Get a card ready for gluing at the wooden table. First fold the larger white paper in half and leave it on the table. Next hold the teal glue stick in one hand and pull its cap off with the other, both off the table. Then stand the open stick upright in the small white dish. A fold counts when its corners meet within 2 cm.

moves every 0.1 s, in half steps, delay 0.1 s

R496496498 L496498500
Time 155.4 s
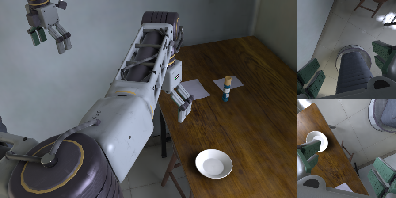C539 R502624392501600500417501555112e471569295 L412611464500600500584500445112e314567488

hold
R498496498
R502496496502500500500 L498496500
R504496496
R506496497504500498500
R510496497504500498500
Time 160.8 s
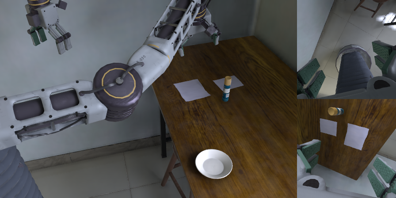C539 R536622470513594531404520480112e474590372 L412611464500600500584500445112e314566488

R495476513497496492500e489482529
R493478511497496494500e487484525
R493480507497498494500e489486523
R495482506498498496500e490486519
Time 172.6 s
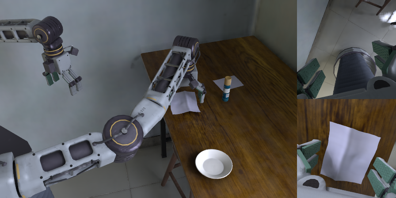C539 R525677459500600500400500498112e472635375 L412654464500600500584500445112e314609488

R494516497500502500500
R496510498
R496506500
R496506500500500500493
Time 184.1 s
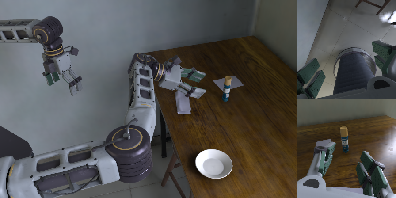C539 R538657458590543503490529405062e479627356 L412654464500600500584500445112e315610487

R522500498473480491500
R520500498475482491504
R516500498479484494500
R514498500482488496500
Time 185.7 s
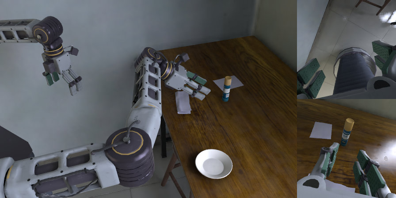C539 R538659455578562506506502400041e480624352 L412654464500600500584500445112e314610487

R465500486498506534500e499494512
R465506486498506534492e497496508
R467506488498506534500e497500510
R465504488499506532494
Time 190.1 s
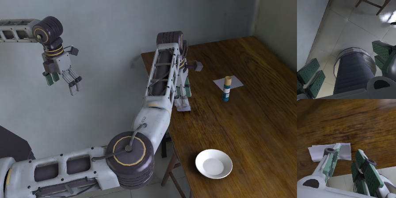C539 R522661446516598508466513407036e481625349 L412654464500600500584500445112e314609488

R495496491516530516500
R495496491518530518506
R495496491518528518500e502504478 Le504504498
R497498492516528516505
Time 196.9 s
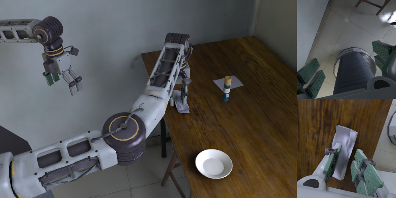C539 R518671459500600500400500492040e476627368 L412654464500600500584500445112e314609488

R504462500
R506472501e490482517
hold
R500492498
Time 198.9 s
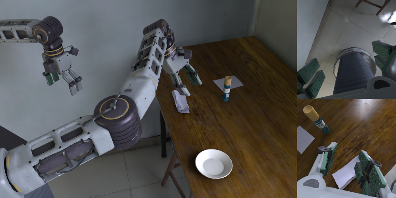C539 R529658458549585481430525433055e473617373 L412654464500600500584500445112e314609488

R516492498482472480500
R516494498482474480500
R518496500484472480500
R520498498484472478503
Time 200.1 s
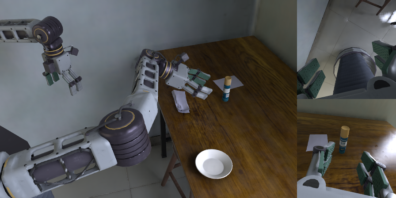C539 R543658458588547500495509401064e478616360 L412654464500600500584500445112e314609488

R514498500488478485500e504498484
R510498499491482487503
R504496498495490491500
hold
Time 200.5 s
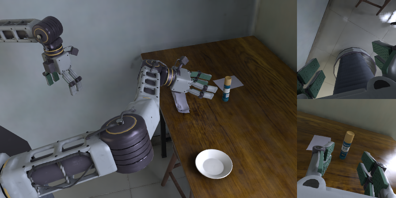C539 R546659458592537510511500401067e479616354 L412654464500600500584500445112e314609488

hold
hold
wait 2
R510504501500500500497
R522514502
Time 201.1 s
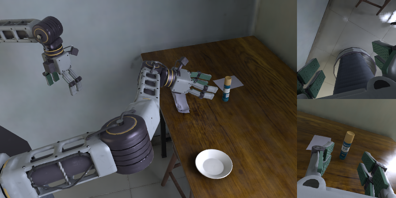C539 R547659458592537510511500401067e479616354 L412654464500600500584500445112e314609488

R532524503500500500496
R536528504500500500492
R540524504
R538518504500498500492
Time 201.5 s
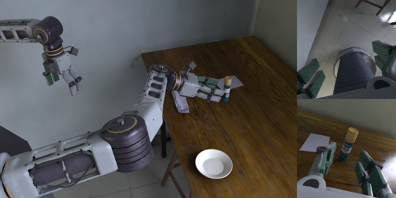C539 R554665459592538509510500401056e479619357 L412654464500600500584500445112e314609488

R536510504
R534506504502500498494
R528500503
R520500500500498500500
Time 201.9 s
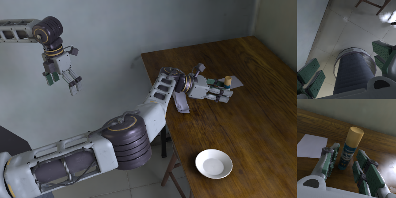C539 R563668460592537510510500401043e478622361 L412654464500600500584500445112e314609488

R510498499
hold
hold
R496494500500500500460
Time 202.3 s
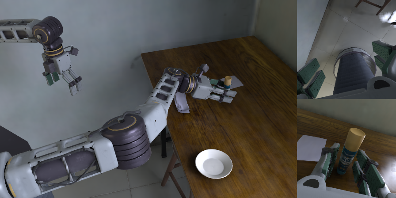C539 R565669460592538510511500401043e478622362 L412654464500600500584500445112e314609488

R498494500500500500460
R498494500500500498460
hold
hold
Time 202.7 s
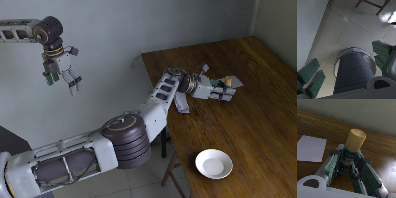C539 R565669460592537510511500401022e478622362 L412654464500600500584500445112e314609488

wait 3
R496480500500494500500 L508490499494494499497
R496464500500488500500 L522482498486486499500
R490454497500482500500e508480467 L533476495478482498494
R480456496500478500500e509478457 L539472496474478497491
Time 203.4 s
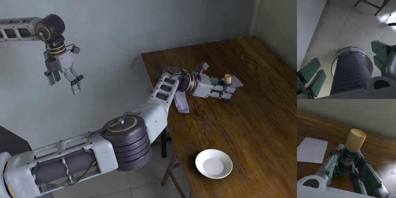C539 R565665460592537514515500401022e478621359 L414652464501600495586497450109e316609487

R469458493500476500500 L543472497472476499500
R455460489500474500500 L545468497472474499495
R441470488500472500500 L545470497472474497500
R429478484500472502500 L545468497472474497494
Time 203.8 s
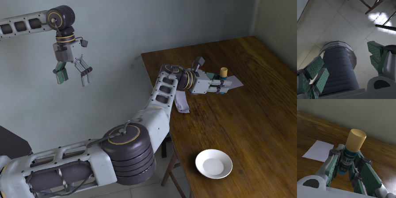C539 R559657459588537530533500406022e481617346 L424646464504597476594488467095e323611485

R421484483500472502500 L545470497472474497500
R417486483500472500500 L547468495472474497495
R415490483500472500500 L545468495472474497500
R415488483500470500500 L545468497472474497495
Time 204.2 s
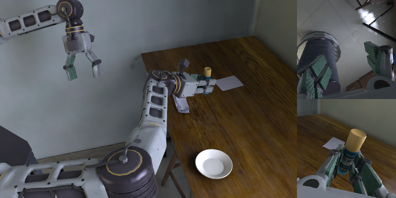C539 R543654455579537548552500415022e481617329 L434640463513590457598481490085e330614482

R416488481500470500500 L544468499472474497500
R416488481500472500500 L545468497472474497495
R415488483500472500500 L545468497472474497500
R415488483500472502500 L547468497472474497495
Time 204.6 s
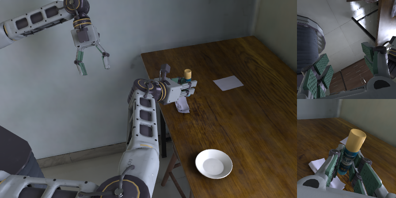C539 R525652451567537564569500428022e479620314 L445634463524578443597480513075e335616478

R416490481500470502500 L545468497472474497500
R416490481500470500500 L545468497470474497495
R415488483500472500500 L547468497470474497500
R415488483500472500500 L547468497472474497497
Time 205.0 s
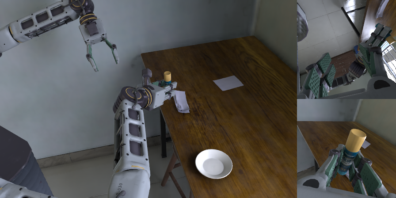C539 R507650447552537577583500444022e476624302 L455627463537564433592484535065e340618475

R421488483500472500500 L545474491472474497500
R429490484500476500500 L546484483474474497500
R441492488498480500500 L547496471476476497500
R451492491498482500500 L544504461478480498500
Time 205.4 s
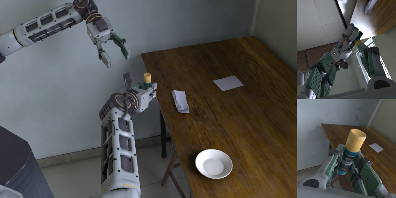C539 R490648443536537586592500461022e472627294 L466622461551549429583492555062e344620473

R470494495 L539512460482484498500
L530514461486486497500
L515508475492492497500
L501502492
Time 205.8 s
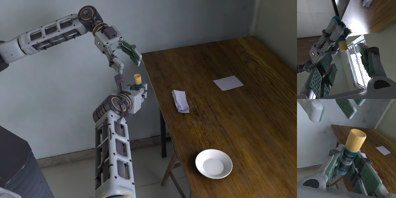C539 R484647442530538588595499468022e470628291 L476625453561539430576499565062e345627472

hold
hold
L496496500500500500500
hold
L501500492500500500494
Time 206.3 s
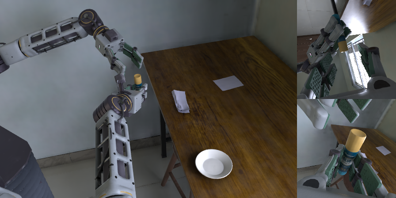C539 R484647442530538588595500468022e470628291 L476625452561537431575500566062e345628472

L510508479
L520516468500500500487
L524520462
L522516466500500500494
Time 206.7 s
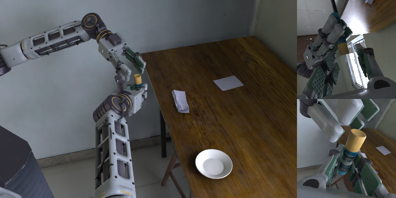C539 R484647442530538588595500468022e470628291 L480628448561538430575500566048e347628470

L517512474
L510506483
hold
hold
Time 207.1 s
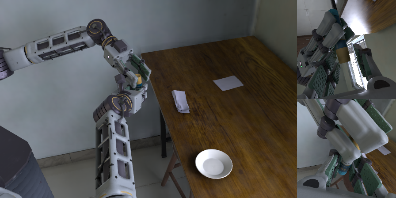C539 R484647442530538588595500468022e470628291 L484631443561538430575500566043e351629466

L496496500500500498460
L496496498500500498460
L496496500500500500465
R496496498502498500500
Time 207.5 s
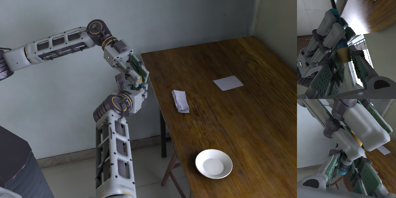C539 R484647442530538588595500468022e470628292 L484631443561537430575500566023e351630466

R496496498
hold
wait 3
L498490502
L498482502
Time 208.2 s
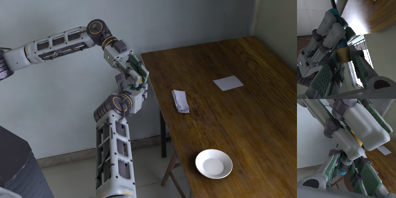C539 R484647442529538588595500469022e470628291 L484631443561538430575500566023e351629466

L496474502
L496464502
L496464500
L498460500
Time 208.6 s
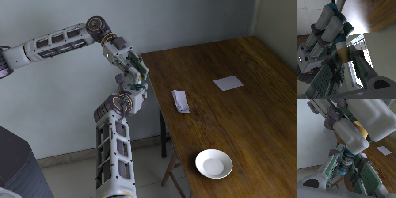C539 R484647442529537588595500469022e470628291 L484627443561537430575500566023e351627466

L496464498
L496468500
L496480500
hold
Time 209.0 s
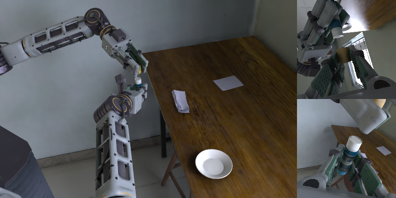C539 R484647442529537588595500469022e470628291 L484620443561537430575500566023e352623465

hold
L496496500
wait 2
L494494499
L492492499
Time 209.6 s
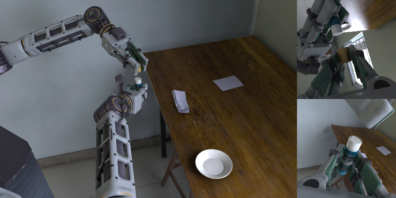C539 R484647442529537588595500469022e470628291 L484620443561537430575500566023e352623465

hold
hold
hold
R507498491500506500500 L503500512500490500500
R518500480500510500500 L511504529500480500500
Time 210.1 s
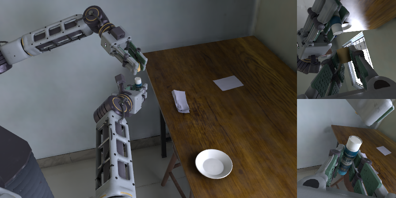C539 R484647442529537588595500469022e470628291 L484619443561537430575500566023e352623465

R523502474500512500500 L515508544500472500500
R527502473500514500500 L519512550500468500500
R531504469500518500500e489512487 L520512556500466500500
R536504464500520500500e489516487 L522514561500462500500e486492517
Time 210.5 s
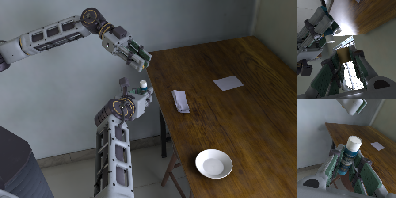C539 R489648437537537585592500460022e468630288 L487621451573537443561500579023e348624469

R539504460500520498500e488516485 L524512561500462498500e487486513
R541504458500522500500 L522512561502462498500e493484507
R543506458500522500500 L522522561502462500500
R543504458500522500500 L522530561500462500500
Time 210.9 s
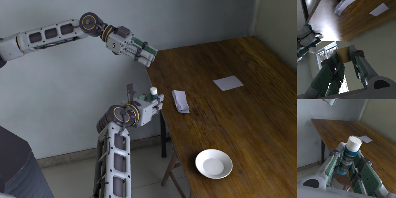C539 R499651428551537578584501445022e464634282 L493626466587537468534500594023e344621472

R543504458498522500500 L522544559500464500500
R541504458498522500500 L520560556500464500500
R539504460500522498500 L520574552500464500500
R538504462500520498500 L519584552500466500500
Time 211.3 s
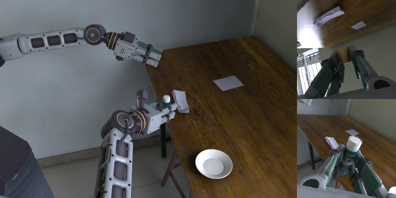C539 R509652419562538568574500433022e462635279 L498637479593537492509500600023e345619471

R534504467500518500500 L519586550500468502500
R527502473500514500500 L515580548502470502500
R523500474500514500500 L512566541502472500500
R521500476500512500500 L509550533502478500500
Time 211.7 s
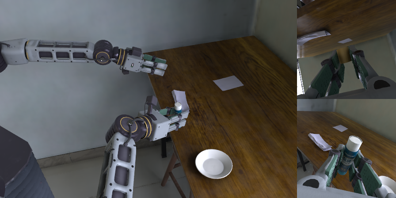C539 R516654413570538561566500425022e461636278 L502654489592538510489500599023e350619466

R512498485500508500500 L504526519502486500500
Re502504502
L496496498500498500500
L494496497
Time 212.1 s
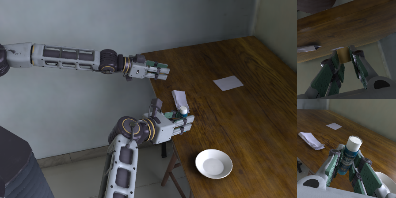C539 R519654409573538557561500421022e460636278 L504661494591537520478500598023e356618460

hold
hold
hold
hold
L492496495
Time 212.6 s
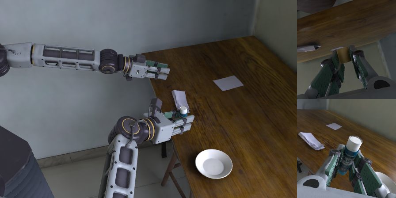C539 R519654409573538557561500421022e460637278 L504661494591537520478500598023e356619460

L493496493e500504500
Le500510502
hold
hold
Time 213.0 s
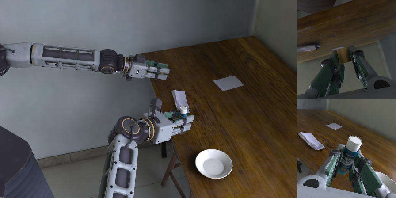C539 R519654409573538557561500421022e460636278 L504661494591537520478500598023e355618460

hold
R513498477 L492506497
R527502455 L494514497
R539504436e458526461 L494516495e502526500
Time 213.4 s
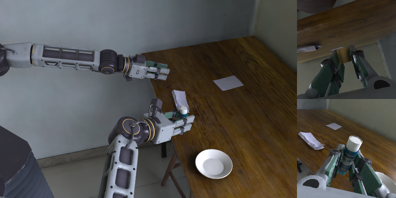C539 R520655408573538556561500421022e459637277 L504662494591537520478500598023e355619460

R546504427e452528461 L494514495e502526500
R551506421e452520463 L494516497e502526498
R551506421e457510467 L494516497e502522500
R542512432e466508476 L492518497e502522502
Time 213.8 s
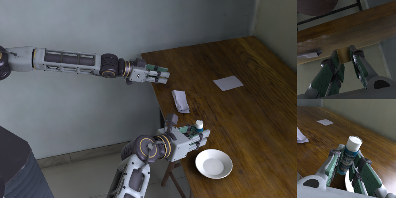C539 R530657393573538557561500421022e449642268 L504666494591537520478500598023e356622461

R532516447 L494514497e502522498
R520524468 L494508497e500520500
R508528485 L494506497e502518500
R501528494e502504502 L494504497e500518500
